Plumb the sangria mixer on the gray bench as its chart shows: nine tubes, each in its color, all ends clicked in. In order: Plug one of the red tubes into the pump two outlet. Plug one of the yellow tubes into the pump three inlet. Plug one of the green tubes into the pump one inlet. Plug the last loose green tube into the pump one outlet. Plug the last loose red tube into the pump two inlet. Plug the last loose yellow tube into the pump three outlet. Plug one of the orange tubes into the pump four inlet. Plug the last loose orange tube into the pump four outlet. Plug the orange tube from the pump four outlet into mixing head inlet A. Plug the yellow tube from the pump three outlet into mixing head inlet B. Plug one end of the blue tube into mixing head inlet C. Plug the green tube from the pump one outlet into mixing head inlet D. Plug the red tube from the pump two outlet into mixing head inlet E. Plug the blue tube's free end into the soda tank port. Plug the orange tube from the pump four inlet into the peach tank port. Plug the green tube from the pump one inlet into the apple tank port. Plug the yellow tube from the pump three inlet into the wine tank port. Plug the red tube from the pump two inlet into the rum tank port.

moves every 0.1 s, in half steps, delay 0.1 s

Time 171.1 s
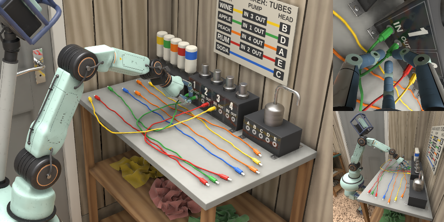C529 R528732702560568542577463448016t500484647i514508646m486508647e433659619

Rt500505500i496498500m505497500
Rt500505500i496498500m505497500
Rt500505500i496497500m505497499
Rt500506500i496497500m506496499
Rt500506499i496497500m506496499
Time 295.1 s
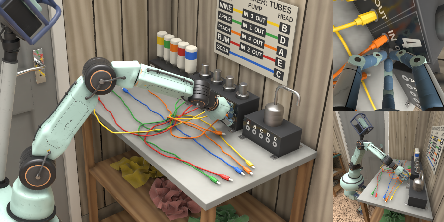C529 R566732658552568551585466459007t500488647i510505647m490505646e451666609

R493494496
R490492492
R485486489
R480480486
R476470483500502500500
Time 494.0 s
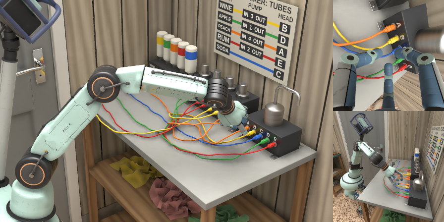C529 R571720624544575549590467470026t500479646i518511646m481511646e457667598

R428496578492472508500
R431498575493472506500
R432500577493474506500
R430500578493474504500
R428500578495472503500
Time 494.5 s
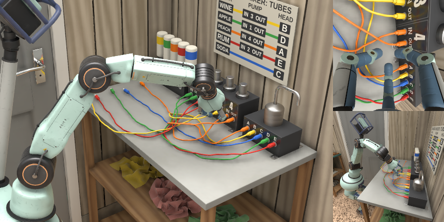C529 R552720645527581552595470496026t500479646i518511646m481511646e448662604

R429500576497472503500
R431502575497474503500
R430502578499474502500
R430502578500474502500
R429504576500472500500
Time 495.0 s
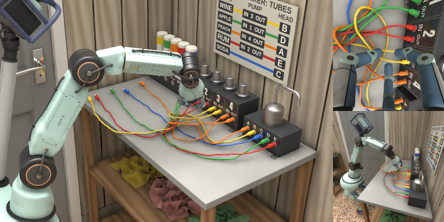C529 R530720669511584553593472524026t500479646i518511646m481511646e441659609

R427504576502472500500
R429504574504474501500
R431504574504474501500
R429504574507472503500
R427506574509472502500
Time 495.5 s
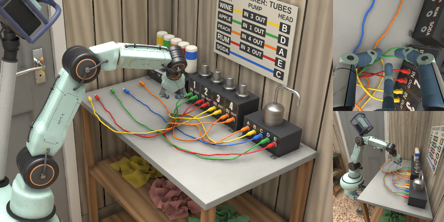C529 R510721690498583556584471546026t500479646i518511646m481511646e436657613

R427508574509472502500
R429510574509474502500
R429510574511474504500
R429512574511472504500
R431514574512472506500
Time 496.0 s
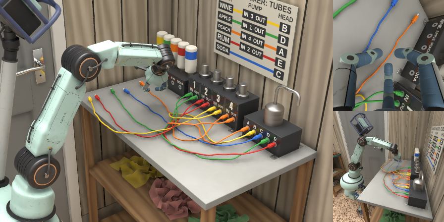C529 R490724711481578560571468563026t500479646i518511646m481511646e436659618

R430520572512474506500
R432524571512474506500
R437530566512476506500
R449534555510482506500
R464534541507488504500
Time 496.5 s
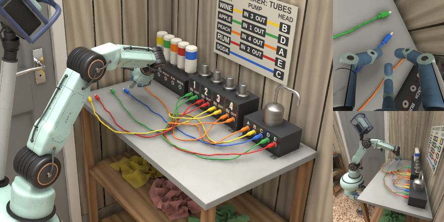C529 R473729728465571560557465575026t500479646i518511646m481511646e438664627

R479530525505492503500
R491520512
hold
hold
hold
R494504508
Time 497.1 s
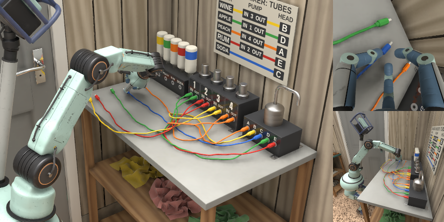C529 R467735735459568560552463577026t500479646i518511646m481511646e440668632

R486508518500498500500
R484512520
R488516517
R494518510
R497520505
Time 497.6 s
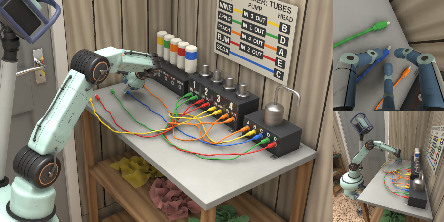C529 R464738738458568560552464577026t500479646i518511646m481511646e440669635

R499520502
R500516500
R500508500
Rt500499501
hold
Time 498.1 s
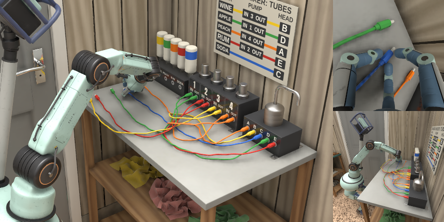C529 R464742739458568560552464577026t500480646i518511646m481511646e441670636

hold
R500506502t500503501i492495501m508495501
R500508502t500504501
R500508502i496497500m504497500
R502508501t500501500i496498499m502499499
R502510501t500501499i496497497m505496497
Rt500504498i492495496m509493495
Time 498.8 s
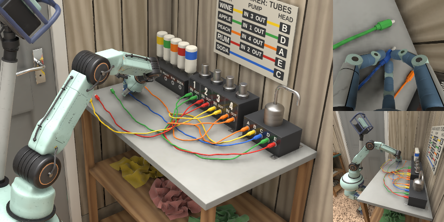C529 R464742739458568560552464577013t500485646i511507647m487509647e441670636

R500510502t500506497i490494494m512491493
hold
R502508501
R502506501t500505498m510491494
R502496500
R500486500
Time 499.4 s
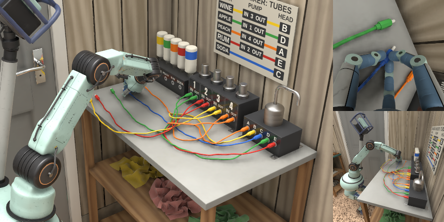C529 R464743739458568560552463577008t500486645i508504645m489509646e441671636

R500472500t500504498i496498498m508492495
R500464500t500504498i500501500m506493496
R500468500
R500476500i501502501m506493496
Ri500501501
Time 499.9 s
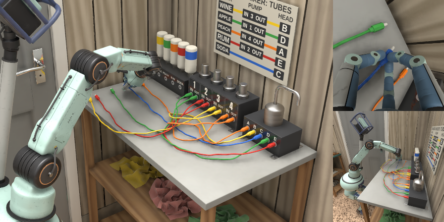C529 R464735739458568560552464577007t500485646i506503643m488508646e440669635

R500496500
hold
Rt500503499i502501501m503494498
Rt500504499i501500500m504493497
Rt500505498i500499499m505492496
Rt500503499i500499500m504495498
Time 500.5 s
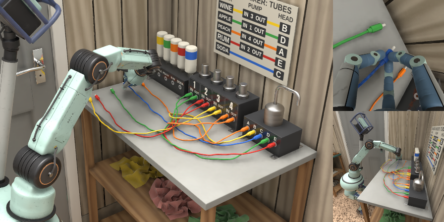C529 R464734739458568560552463577009t500484646i507504645m488507647e439669634

hold
R498496499500504500500
R497488497500512500500m504495497
R497480495500522500500
R496476493498528500500
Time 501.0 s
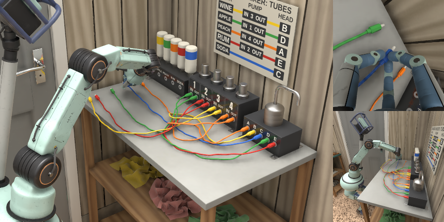C529 R464733739461568562555463575009t500484646i507504645m488507647e438667633

R500474490496532499500
R506476488495536497500
R509478486495538497500
R513480485493538497500t500504498i499500499
R519484483492538500500m503495498
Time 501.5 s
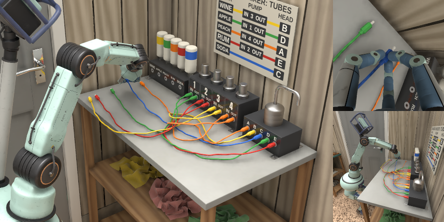C529 R465727736482570569575464556009t500484646i507504645m488507647e430658623

R525490484492538500500
R530494481492538500500i501501501
R534496480492540500500
R538500479494540499500t500504498i499500500m504494497
R543504480496538499500t500505497i498498498m505494496
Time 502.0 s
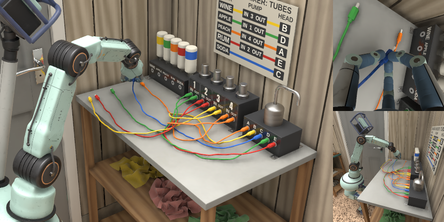C529 R472724732504575566589467531009t500485646i507504644m488507647e425654618

R546504479498538500500i496498498m506493496
R548504479500538500500t500507497i496498497m507492495
R550506478502540500500i496498498m508492495
R548508479503540497500t500508497m509492495
R549510482503538495500
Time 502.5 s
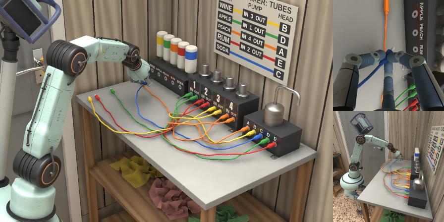C529 R486725725529576559595468495007t500485645i505503643m488507646e425654616

R548510487505536495500i498498499
R552512492507534494500
R551514497507532494500
R550516505505530495500m509491494
R550518511504528493500
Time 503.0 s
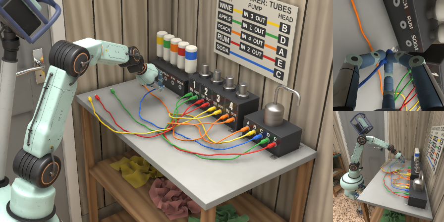C529 R500728722550571550586465463007t500485646i505503643m488507647e427656620

R545518516503524495500
R535516517501518498500
R524510513500510498500t500507497i500499500m507492495
Rt500506497i502500501m506492496
Ri502501501
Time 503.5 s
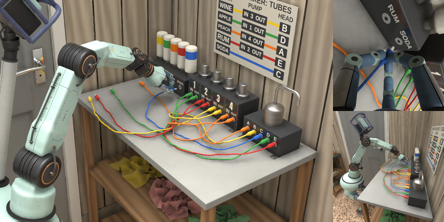C529 R511732725560568541577464448006t500485646i505503643m488507647e431661628

hold
hold
Rt500504498i502501501m504494497
R505502505501502498500i500501500m504495497
R515502513503502495500
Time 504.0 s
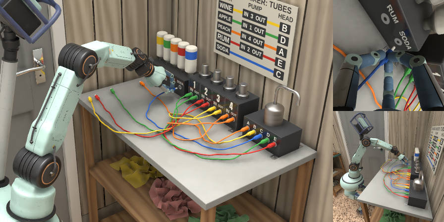C529 R511732725561568541577463447008t500485646i507503644m488507647e431661628

R518502514508502500500t500504499
R516502509516502509500
R511500504524500513500
R508500500524500515500
R506500501512500507500t500504498i500499500
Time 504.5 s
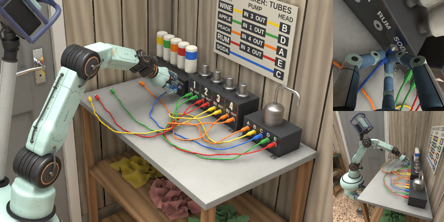C529 R515732728559565548577473442009t500485646i506504644m488507647e433662629

R505502505490500492500t500505497i499499499m505494497
R500502508473500482500t500506497i498498499m506494497
R500500508468500479500t500507497i497498498m507493496
R499498506468500477500t500506497i498499499m507494496
R500502508468500477500i498498499m508494496
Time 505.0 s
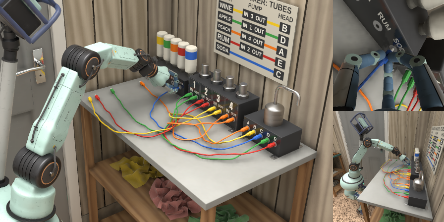C529 R516732729563566541575462446008t500485646i506504644m487507647e433664632

Rt500507497i497498498m509493495
R504500501507500504500t500508496i496497497m510492494
R507500496524500517500m510493494
R507500496532500521500i496497498
R506502499532500523500
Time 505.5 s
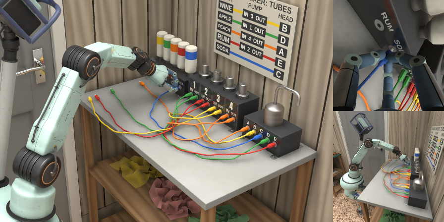C529 R516732729566565538573456448007t500485645i505503643m487506646e433665633

R507502496532500523500
hold
R503502503492500494500
R498502509473500482500
R498502509468500479500
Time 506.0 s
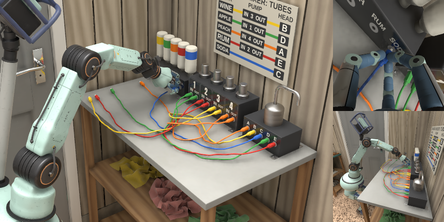C529 R516732728558565549577475442007t500485645i505503643m488507646e434663630

R499502506471500480500
R499502504478500485500
R501502504493500496500
R504502499512500509500
R505502497520500514500
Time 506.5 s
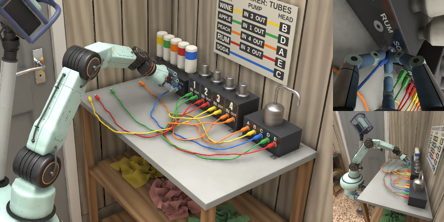C529 R516732729567565536572453449007t500485645i505503643m488507646e433665634

R504502499512500507500
R502502501
hold
hold
R500500500t500504499i498498499m505496498
R498500499t500501500i499500500m501500500
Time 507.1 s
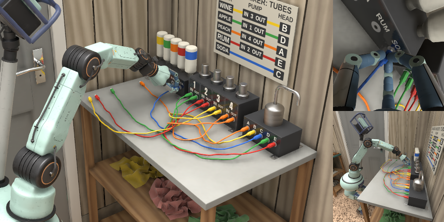C529 R516732729563565541575462445007t500485645i505503643m488507646e434664632

R495500497t500498500i502501500m498501500
R493500496499500502500
R488500493499498502500
R485500489499496502500
R483502488497496505500
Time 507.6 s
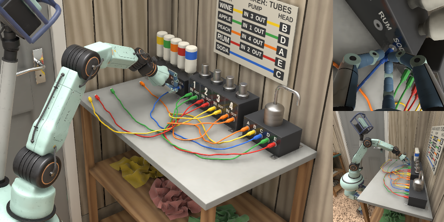C529 R515732728563566541575462446011t500483646i507503643m486508647e433663631

R485500489i505503501m499501500
Rt500500501i507504502
Rt500499501i507504503
Ri505503502m499501500
hold
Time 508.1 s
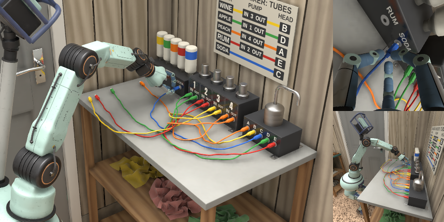C529 R512732726560568542577463448016t500483646i513507645m485509646e432662629

Rt500505500i497499501m504498500
R498500499t500505500
hold
Rt500505500i495497500m504497500
Ri495497500m504497500
